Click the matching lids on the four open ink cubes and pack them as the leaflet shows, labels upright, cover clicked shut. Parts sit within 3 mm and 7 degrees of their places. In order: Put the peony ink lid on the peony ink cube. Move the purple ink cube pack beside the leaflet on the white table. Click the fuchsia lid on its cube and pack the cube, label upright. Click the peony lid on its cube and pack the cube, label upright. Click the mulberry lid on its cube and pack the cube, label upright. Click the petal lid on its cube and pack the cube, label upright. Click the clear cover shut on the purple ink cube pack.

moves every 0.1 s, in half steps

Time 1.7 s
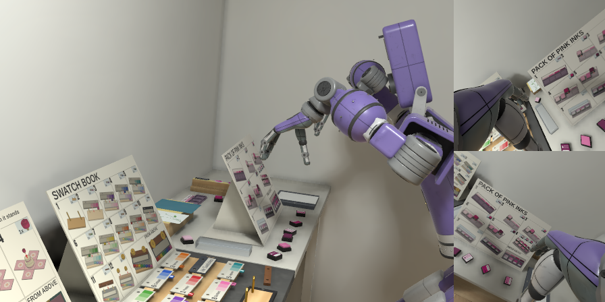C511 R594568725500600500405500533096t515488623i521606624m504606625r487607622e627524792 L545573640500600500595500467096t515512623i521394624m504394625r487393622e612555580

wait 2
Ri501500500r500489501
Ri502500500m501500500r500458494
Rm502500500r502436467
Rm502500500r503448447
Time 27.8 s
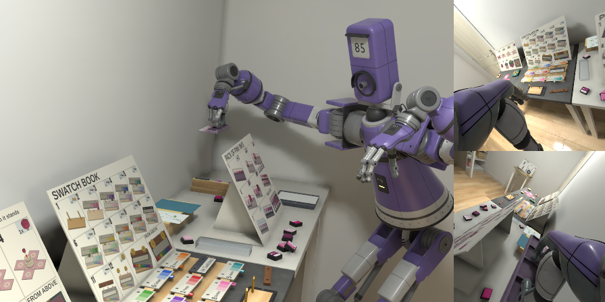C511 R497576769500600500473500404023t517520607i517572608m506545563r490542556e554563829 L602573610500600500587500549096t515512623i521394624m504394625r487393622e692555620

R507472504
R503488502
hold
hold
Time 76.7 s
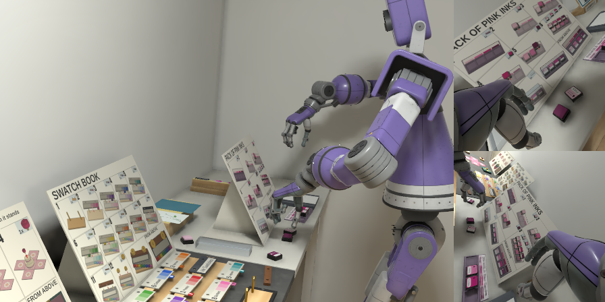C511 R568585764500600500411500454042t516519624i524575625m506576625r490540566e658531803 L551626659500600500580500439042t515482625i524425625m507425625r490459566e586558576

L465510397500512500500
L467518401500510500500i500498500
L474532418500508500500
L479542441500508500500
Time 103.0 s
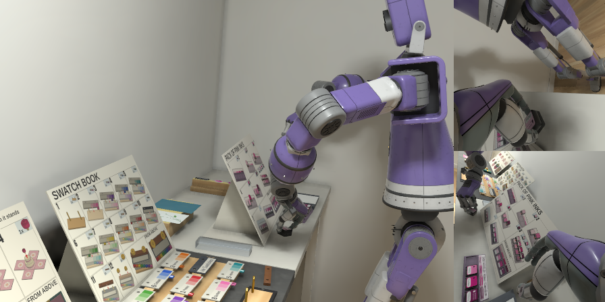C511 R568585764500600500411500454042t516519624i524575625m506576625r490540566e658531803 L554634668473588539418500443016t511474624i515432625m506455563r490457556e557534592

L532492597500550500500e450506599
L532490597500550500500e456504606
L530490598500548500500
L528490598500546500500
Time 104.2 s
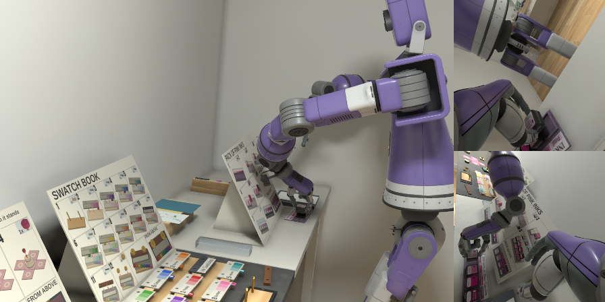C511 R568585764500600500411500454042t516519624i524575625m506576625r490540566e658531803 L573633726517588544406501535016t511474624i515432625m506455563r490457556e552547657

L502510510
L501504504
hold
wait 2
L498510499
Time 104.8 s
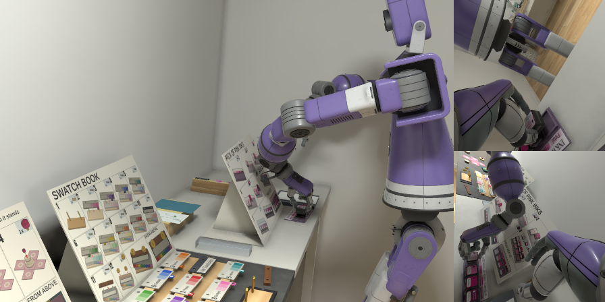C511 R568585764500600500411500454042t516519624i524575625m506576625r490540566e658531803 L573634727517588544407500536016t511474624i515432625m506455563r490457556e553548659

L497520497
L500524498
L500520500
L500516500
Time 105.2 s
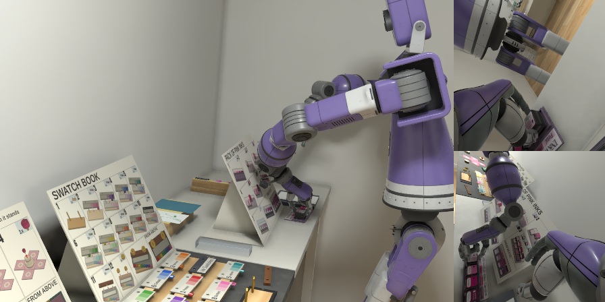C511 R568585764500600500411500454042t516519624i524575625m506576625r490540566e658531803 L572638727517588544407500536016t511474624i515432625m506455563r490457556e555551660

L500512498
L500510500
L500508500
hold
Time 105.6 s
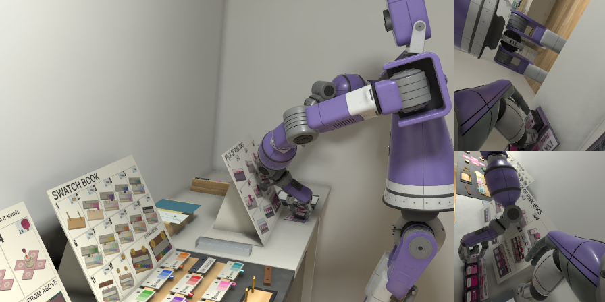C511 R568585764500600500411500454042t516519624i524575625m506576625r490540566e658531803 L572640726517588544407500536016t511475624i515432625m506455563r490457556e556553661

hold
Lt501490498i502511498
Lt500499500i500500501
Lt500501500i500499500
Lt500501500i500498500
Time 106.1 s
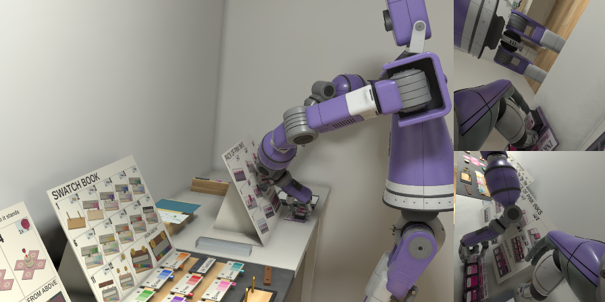C511 R568585764500600500411500454042t516519624i524575625m506576625r490540566e658531803 L572640726517588544407500536019t510477624i515431626m506455563r490457556e556553661

Lt500502500i500498499
Lt500502500i500498500
Lt502506500i500494500m500501504r500501504
Lt503505500i500495500m500502507r500502506
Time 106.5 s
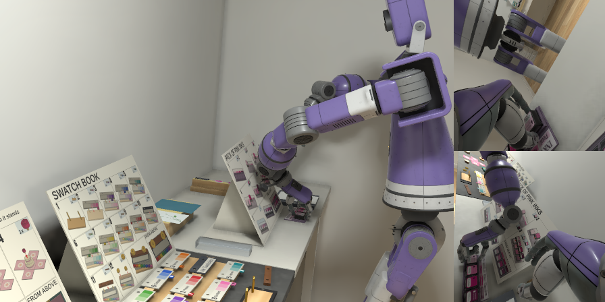C511 R568585764500600500411500454042t516519624i524575625m506576625r490540566e658531803 L572640726517588544407500536024t511480624i515426626m506456565r490458558e556553661

Lt504503500m500502508r500502508
Lm500500506
L500496500m500499504r500501504
L500488500m500499503
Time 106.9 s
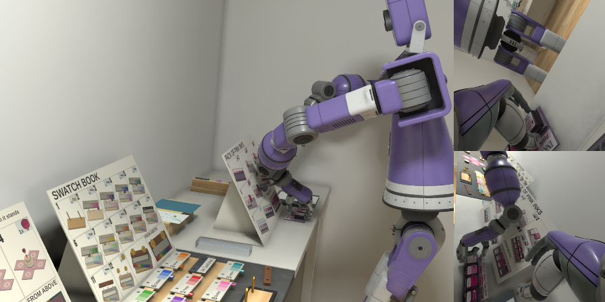C511 R568585764500600500411500454042t516519624i524575625m506576625r490540566e658531803 L573640726517588544407500536027t514482624i515424625m506457572r490460565e556553661

L500476498500498500500r500500502
L500462492498496500500
L502454483496492501500
L504450476496488501500
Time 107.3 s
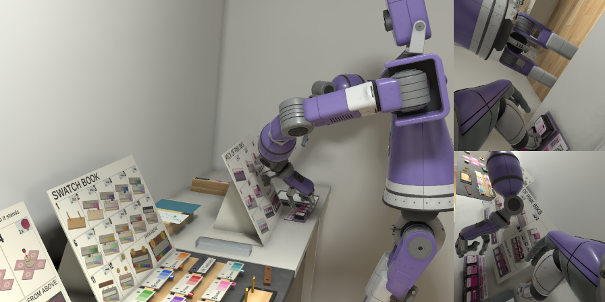C511 R568585764500600500411500454042t516519624i524575625m506576625r490540566e658531803 L573632724514589543405499531027t514482624i515424625m506456574r490460566e551546656

L506458476498488499500
L504472483498492499500
L502486491498496499500
L501494498
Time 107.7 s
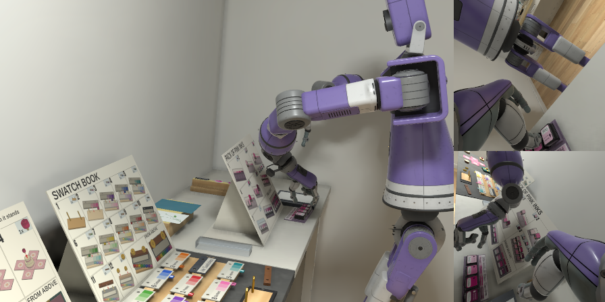C511 R568585764500600500411500454042t516519624i524575625m506576625r490540566e658531803 L574626721512590542404500526027t514482624i515424625m506456574r490460566e548541650

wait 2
Lt501501500i501499500m500500501
Lt500507502i501491502m499499512
Lt500518502i504484502m498487534
Lt500525499i505476499m499457547
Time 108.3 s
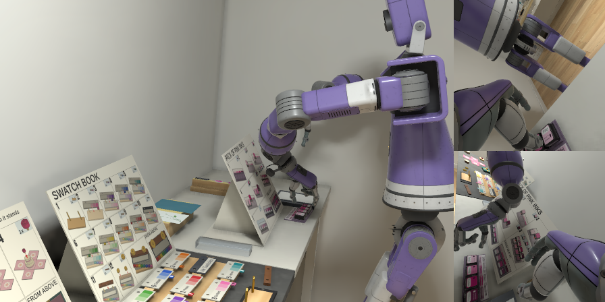C511 R568585764500600500411500454042t516519624i524575625m506576625r490540566e658531803 L574626721512590542403501526033t515486625i515419627m506457581r490460566e548541650

Lt501523497i505481498m499443538
Li506486497m502455518
Lm502475502
Lm501489499
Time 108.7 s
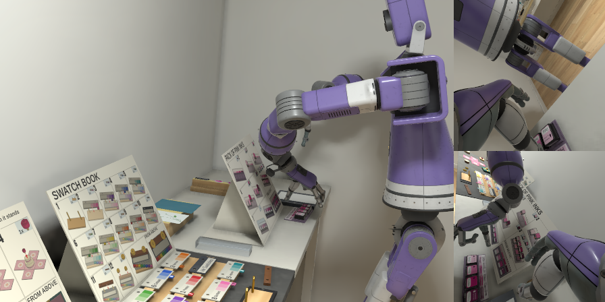C511 R568585764500600500411500454042t516519624i524575625m506576625r490540566e658531803 L574626721512590542404501526096t515512623i523395624m506400626r490460566e548541650

hold
L499498494500498502500t500495501i500509501m500508500
L494496483500494502500t500489501i500514501m500513500
L486496466499486502500t499487501i500514501m500513500e490496453
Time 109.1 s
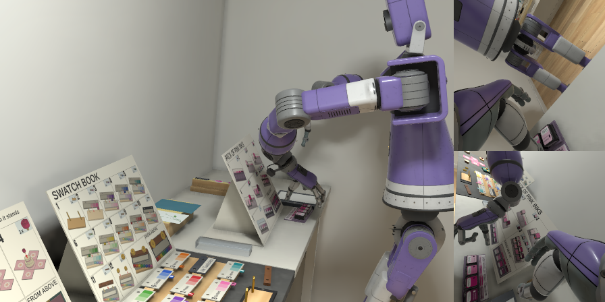C511 R568585764500600500411500454042t516519624i524575625m506576625r490540566e658531803 L573626719510590543403500524089t516507624i524403625m506403625r490460566e547540648

L478496446496478501500t499487500i500512500m500512500e489494431
L471496425494470499500t500488500i500505500m500505500
L463494408494466499500t500494500i500504500m500505500
L460496403494462499500i500501500m500501500
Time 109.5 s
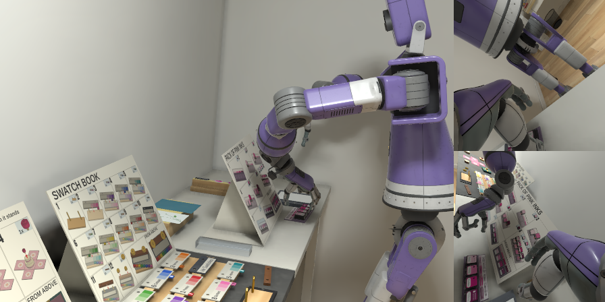C511 R568585764500600500411500454042t516519624i524575625m506576625r490540566e658531803 L567625704501592540400500504065t515493624i524413626m506412625r490460566e545536630

L457498401492460500500t500494500i500504500m500504500r500500499
L458498403492462500500t500498500i500502500m500502500r500501500
L455498402493462498500t500495500i500502500m500503500r500500499
L454500404493460498500t500501500m500501500r500500501
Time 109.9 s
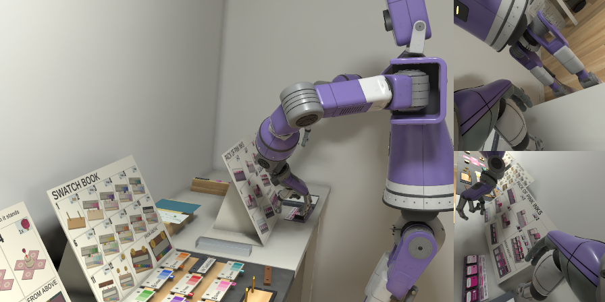C511 R568585764500600500411500454042t516519624i524575625m506576625r490540566e658531803 L557624682491594534403500475059t515489624i524416626m506415625r490460566e549532608

L449502403491460498500
L448502408491460496500
L447504408493460496500e541500430
L441506410492458494500e539502441
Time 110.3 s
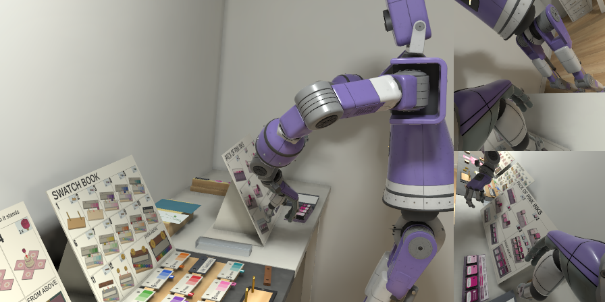C511 R568585764500600500411500454042t516519624i524575625m506576625r490540566e658531803 L547625664484595526414500450059t515490624i524416626m506416625r490460567e557530591

L437508412490458492500
L430508423490456492500
L423514430489452490500
L413518447489450488500
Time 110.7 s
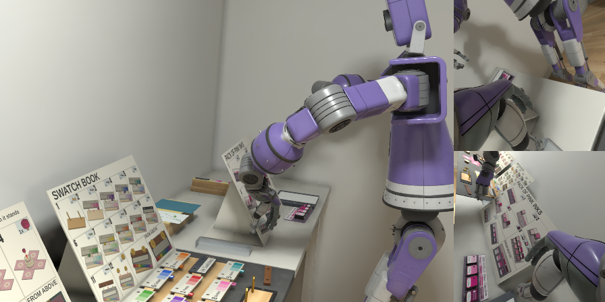C511 R568585764500600500411500454042t516519624i524575625m506576625r490540566e658531803 L531627644484598512438500422059t515490624i524416626m506416625r490460567e561531585

L402524470488448484500
L407526500489452482500
L420524526491458482500
L441520535495470487500
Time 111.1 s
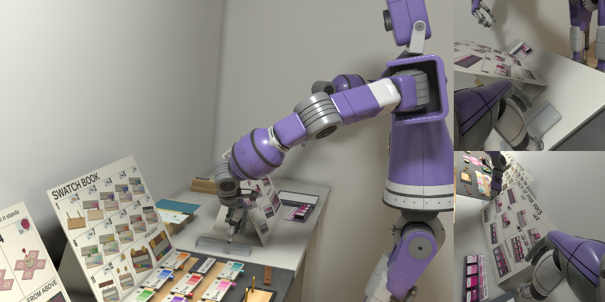C511 R568585764500600500411500454042t516519624i524575625m506576625r490540566e658531803 L512632641496600501469500405059t515490624i524416626m506416625r490460567e555537597

L462514530496482491500
L482508519497490497500
hold
hold
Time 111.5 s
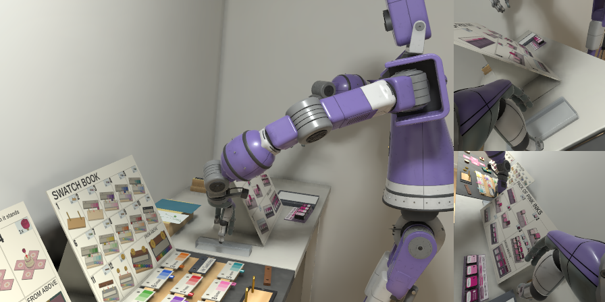C511 R568585764500600500411500454042t516519624i524575625m506576625r490540566e658531803 L507634645500600499478499402059t515490624i524416626m506416625r490460567e552541604

hold
L500516500t500499500
L500530500502500500500t500493500i500503500m500503500r500500499
L500532502t500498500i500502500m500502500
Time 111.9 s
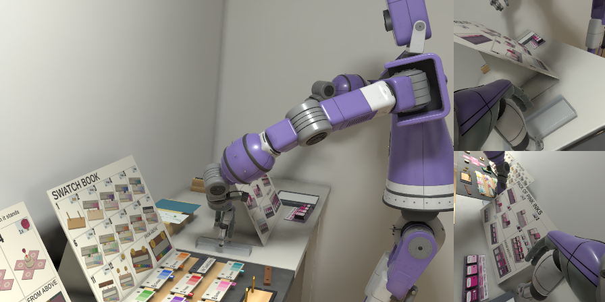C511 R568585764500600500411500454042t516519624i524575625m506576625r490540566e658531803 L507637645500600500478500402057t515489624i524417626m506417625r490460566e553543606

L500524500500500500500t500492500i500504500m500504500
L500514500t501480497i499511499m500511498r500500497
Lt500497500i500502500m500502500r500500501
Lt500506500i500499500m500499500r500500501
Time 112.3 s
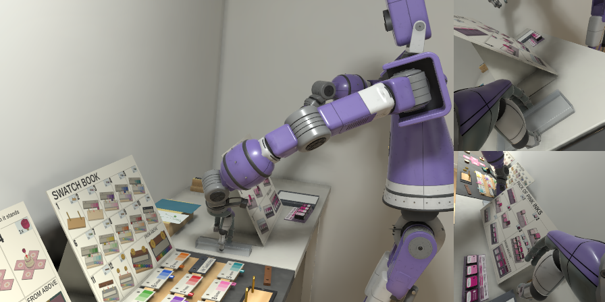C511 R568585764500600500411500454042t516519624i524575625m506576625r490540566e658531803 L507640645500600500478500402043t515480624i523422625m506422625r490460564e553546608

Lt500497500i500503500m500502500
Lt501479496i499511499m500510498r500500498
Lt503464489i499519496m500517495r500500497
Lt504462486i498520495m500519494
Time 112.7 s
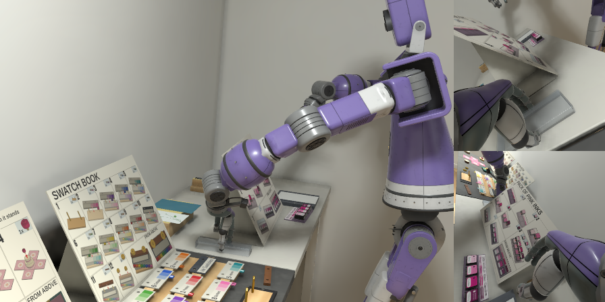C511 R568585764500600500411500454042t516519624i524575625m506576625r490540566e658531803 L507640645500600500478500402040t515479624i524423625m506423625r490460564e553546608

L500498500t504463486i498521495m499520494r500500497
L500492500i498521495r500500497
L500486500
L500478500r500500497
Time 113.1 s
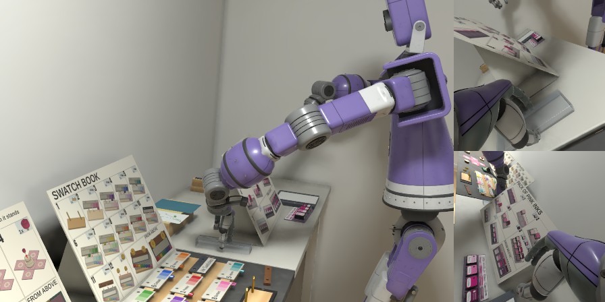C511 R568585764500600500411500454042t516519624i524575625m506576625r490540566e658531803 L507639645500600500478500402038t515477624i523424625m506424625r490460561e553545607

L500474500
L500476500
L500482500r500499498
L500490500
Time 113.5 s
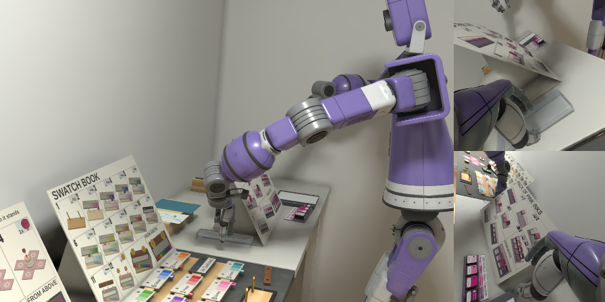C511 R568585764500600500411500454042t516519624i524575625m506576625r490540566e658531803 L507634645500600500478500402038t515477624i524424625m506424625r490460558e553541604

hold
Lr500499499
hold
L502500500
L508500498500496500500t503464486r500499499
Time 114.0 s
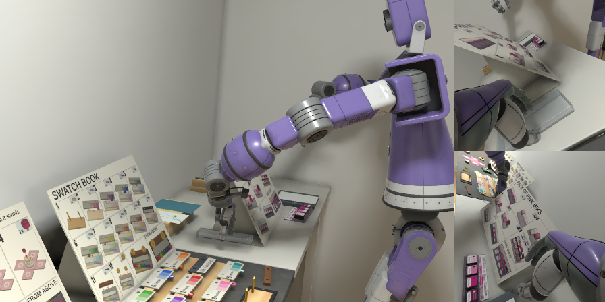C511 R568585764500600500411500454042t516519624i524575625m506576625r490540566e658531803 L507634645500600500479500402038t515477624i524424625m506424625r490458557e553541603

L515498494500488500500
L532496488500478500500
L549496482500466500500
L569498479500452500500e541456422
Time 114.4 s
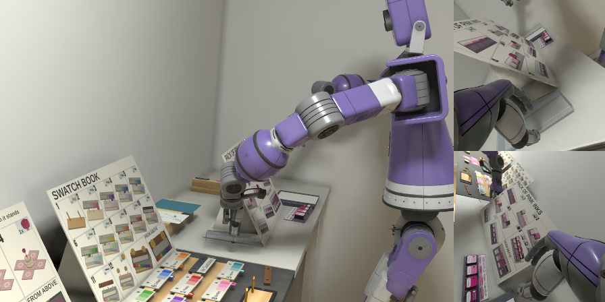C511 R568585764500600500411500454042t516519624i524575625m506576625r490540566e658531803 L514633643500600499495499400038t515477624i524424625m506424625r490457556e557536593

L580498480500444500500e545456425
L585496487500442500500
L580496499504448499500
L555494507504462501500
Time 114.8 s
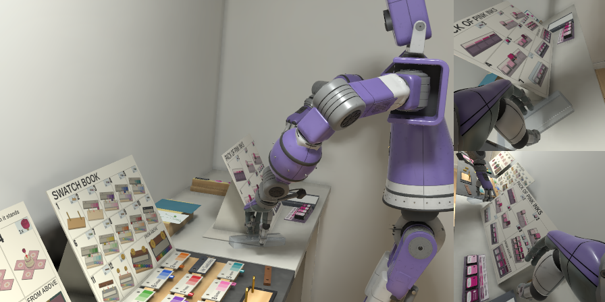C511 R569585764500600500411500454042t516519624i524575625m506576625r490540566e658531803 L533632640500600500539500408038t515477624i524424625m506424625r490457556e565526580

L539498509502474500500
L548500521500470498500e513506486
L567500537500460498500e527532477
L579500553497456497500e525552484
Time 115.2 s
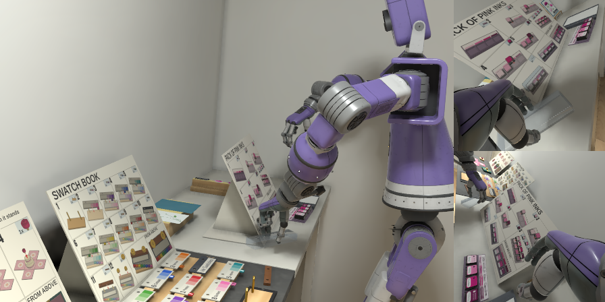C511 R568585764500600500411500454042t516519624i524575625m506576625r490540566e658531803 L544632646501600500561500421038t515477624i524424625m506424625r490457556e568528578

L571496569498462499500e509562504
L560496584500468500500e491570529
L549496591500472502500e474568554
L544498594500478502500e463566575
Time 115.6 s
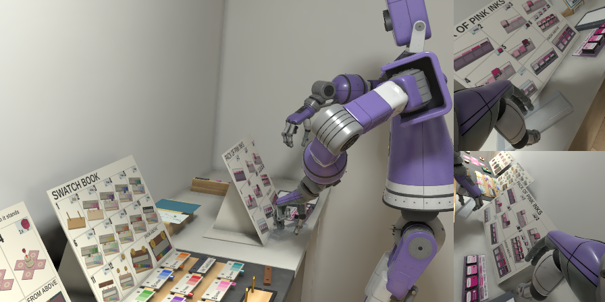C511 R568585764500600500411500454042t516519624i524575625m506576625r490540566e658531803 L556631665501600500577500437038t515477624i524424625m506424625r490457556e566541583

L540498597500480500500e460564590
L537498600500482500500e463564602
L533496601500484502500e473560608
L534498603500486500500e481556614
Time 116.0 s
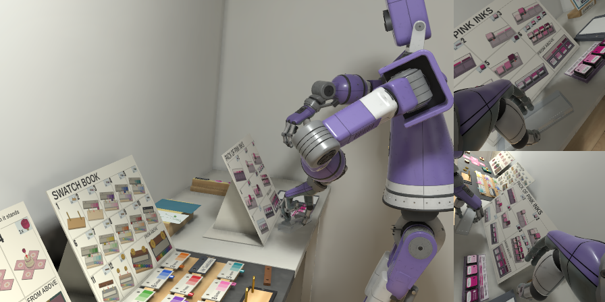C511 R568585764500600500411500454042t516519624i524575625m506576625r490540566e658531803 L564631686501600500585500447038t515477624i524424625m506424625r490457556e558555604

L532498603500488500500e491552615
L528498604500488500500e501546615
L527498601500488500500e511540611
L528498604500488502500e517534613
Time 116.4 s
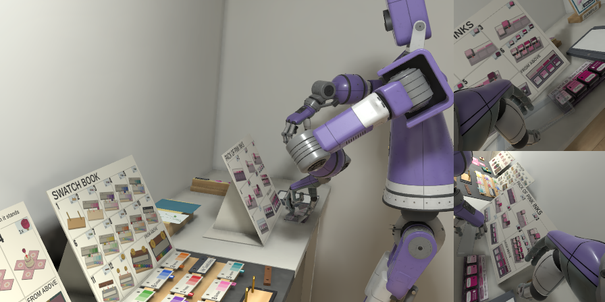C511 R568585764500600500411500454042t516519624i524575625m506576625r490540566e658531803 L570631709501600500590499456038t515477624i524424625m506424625r490457556e558565629

L527500601500490502500e525528609
L525500603500490500500e532522605
L525502603500490500500e538518604
L520504592500490500500e538512589
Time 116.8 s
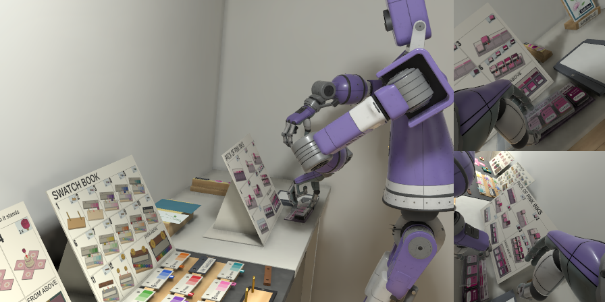C511 R568585764500600500411500454042t516519624i524575625m506576625r490540566e658531803 L575631728501600499592499462038t515477624i524424625m506424625r490457556e564570652

L516506574502492500500e543516566
L512506551502496501500e539518540
L507508529e528516520
L501508512
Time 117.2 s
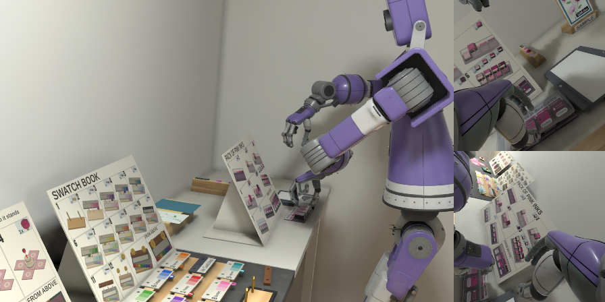C511 R568585764500600500411500454042t516519624i524575625m506576625r490540566e658531803 L578633741501600500594499466038t515477624i524424625m506424625r490457556e572573662

hold
L500500500
hold
L500500500500498500500
L500504500
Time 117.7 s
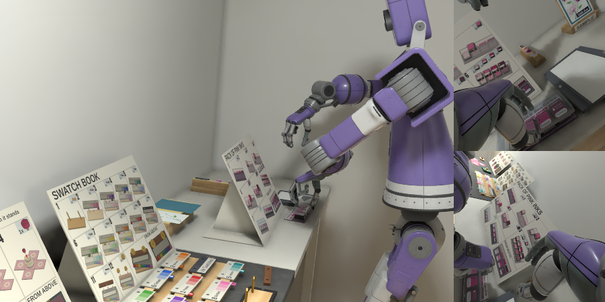C511 R568585764500600500411500454042t516519624i524575625m506576625r490540566e658531803 L578633741500600500594500466038t515477624i524424625m506424625r490457556e573574663

L500510500e513514495
L500516500e517520492
L500520498e517518494
L500518500e515514494
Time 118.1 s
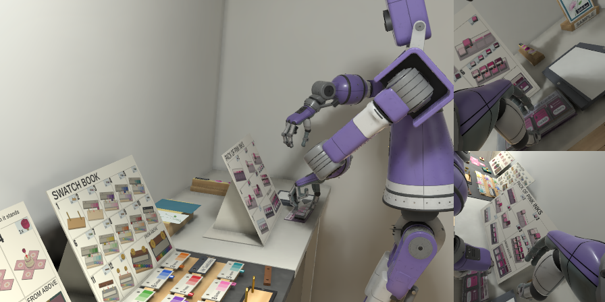C511 R568585764500600500411500454042t516519624i524575625m506576625r490540566e658531803 L578637741500600500594500466039t515478624i524424625m506424625r490457556e576577661

L498516500e515514494
L500514500e515514494
L500512500e515512494
L500512500e516512496
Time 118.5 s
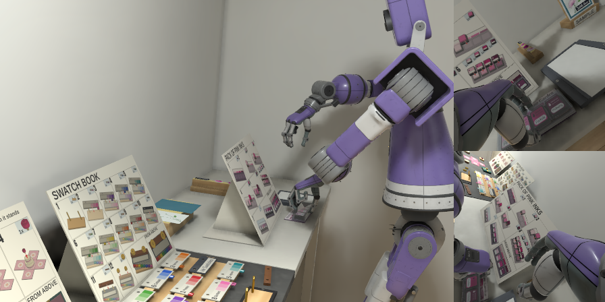C511 R568585764500600500411500454042t516519624i524575625m506576625r490540566e658531803 L578639741500600500594500466040t515479624i524424625m506424625r490457556e579580660

L500512500e514512497
L501514498e514512497
L501516498e516512496
L501518498
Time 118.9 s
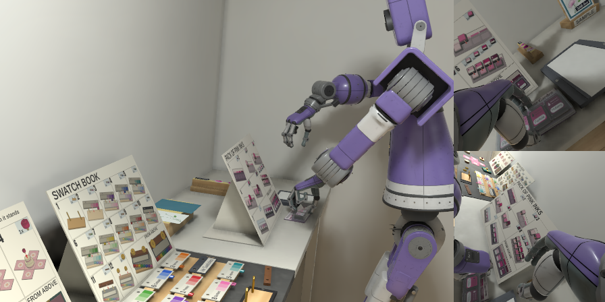C511 R569585764500600500411500454042t516519624i524575625m506576625r490540566e658531803 L578640741500600500594500466040t515479624i524424625m505424625r490457556e581582660

L501520498
hold
L501520498
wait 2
L501510498
L501500498
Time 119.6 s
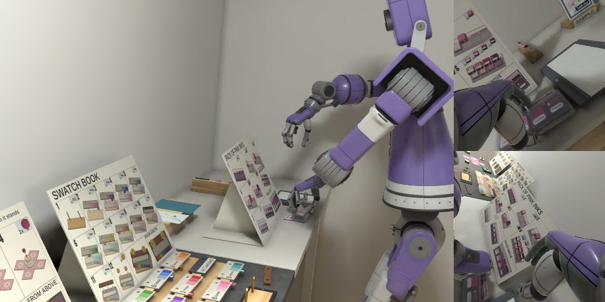C511 R569585764500600500411500454042t516519624i524575625m506576625r490540566e658532803 L578640741500600501594500466040t515479624i523424625m505424625r490457556e582582659

L501494498
L500490498
L498490500
hold
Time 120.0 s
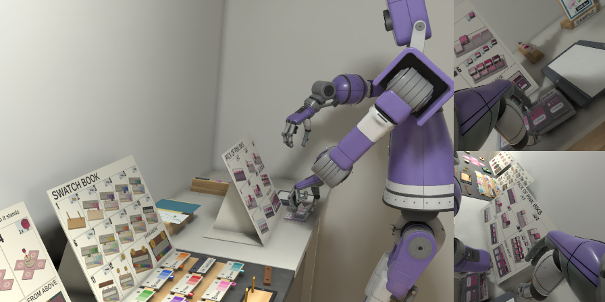C511 R568585764500600500411500454042t516519624i524575625m506576625r490540566e658531803 L577639741500600500594500466040t515479624i524424625m506424625r490457556e581582659

hold
hold
L502504500
L502508500t503470491i499515497m500514496
L502508500t501489498i500505499m500505499
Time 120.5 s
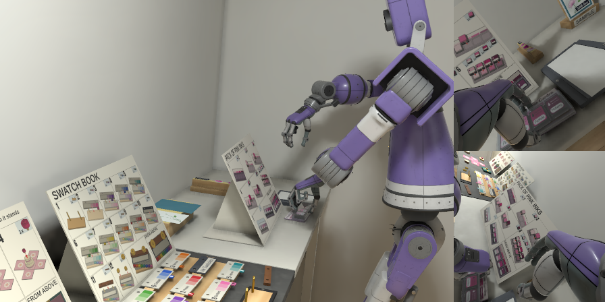C511 R568585764500600500411500454042t516519624i524575625m506576625r490540566e658531803 L578639741500600500594500466040t515479624i524424625m506424625r490457556e582582659

Lt500501500i500499500m500499500
Lt500501500i500499500
Lt500501500i500498500m500498500
Lt500501500i500498500m500498500
Lt500506500i500494500m500495500r500501502
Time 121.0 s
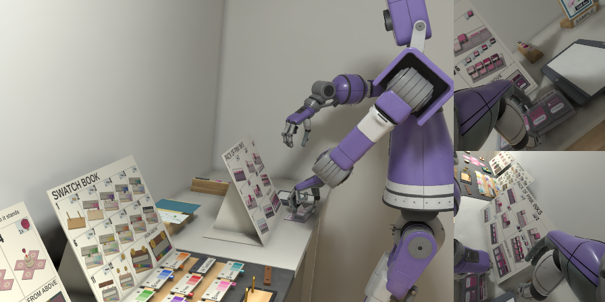C511 R568585764500600500411500454042t516519624i524575625m506576625r490540566e658531803 L578640741500600500594500466046t514482624i524422625m506421625r490457556e582582659

Lt500510500i500494500m500493500r500501505
Lt500507500i500496500m500496500r500501505
Lt501502500i500501500m501500500r500501506
Li500501500m500502500r500501505
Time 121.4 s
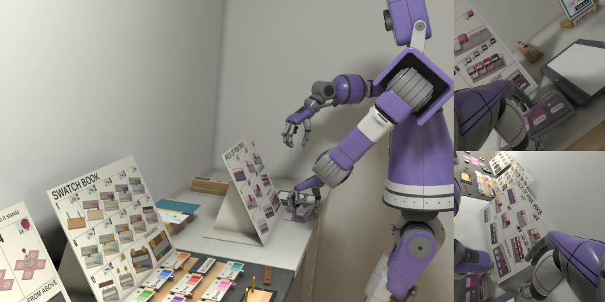C511 R568585764500600500411500454042t516519624i524575625m506576625r490540566e658531803 L578640741500600500594500466059t514490624i524417625m506416625r490459561e582582659

L500490500i500501500r500501504
L500476498r500501503
L496458493
L493446481t500503500i500497500m500497500e474490486
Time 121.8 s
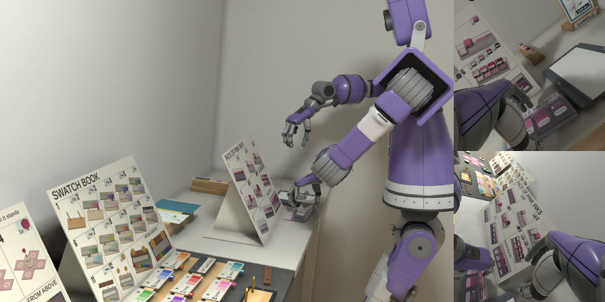C511 R568585764500600500411500454042t516519624i524575625m506576625r490540566e658531803 L577634740500600500594500466056t515489624i524418625m506418625r490460566e580581658

L485446454t500508500i500492500m500492500e464490463
L477450430t500510500i500490500m500489500e462492437
L473460414t500508500e464492422
L471464408i500496500e467488415
